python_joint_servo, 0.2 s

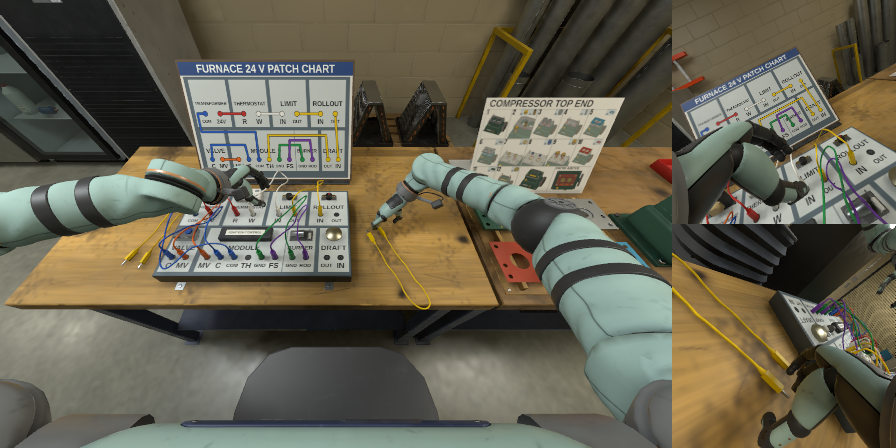R joints 67 37 -73 52 145 -85 -73, 525 -153 20, -1 0 -100, -38 92 0, 36, tips 13 6 94, 13 72 95, 5 36 62. L joints 60 75 -60 130 57 -66 111, 480 172 207, 17 -36 -92, -99 -6 -16, 37, tips 13 -15 104, 20 -64 105, 6 -64 105. Torso joints 287. Base. Head 0 49. Camera 114 1 586, 59 0 -80, 0 -100 0
right.servo_j([1.177, 0.642, -1.279, 0.900, 2.534, -1.491, -1.271])
right.gripper.move(0.036)
right.move_thumb(0.013, 0.006, 0.094)
right.move_index(0.013, 0.072, 0.095)
right.move_middle(0.005, 0.036, 0.062)
left.servo_j([1.049, 1.314, -1.042, 2.266, 0.989, -1.146, 1.931])
left.gripper.move(0.037)
left.move_thumb(0.013, -0.015, 0.104)
left.move_index(0.020, -0.064, 0.105)
left.move_middle(0.006, -0.064, 0.105)
torso.move(0.287)
base.move(0.000, 0.000, 0.000)
head.move(0.000, 0.851)

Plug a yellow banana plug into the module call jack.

right.servo_j([1.150, 0.614, -1.239, 0.866, 2.490, -1.497, -1.282])
right.move_thumb(0.013, 0.006, 0.095)
right.move_index(0.013, 0.073, 0.095)
right.move_middle(0.005, 0.037, 0.062)
left.servo_j([1.050, 1.315, -1.041, 2.267, 0.991, -1.146, 1.931])
left.move_thumb(0.013, -0.014, 0.104)
head.move(0.001, 0.849)
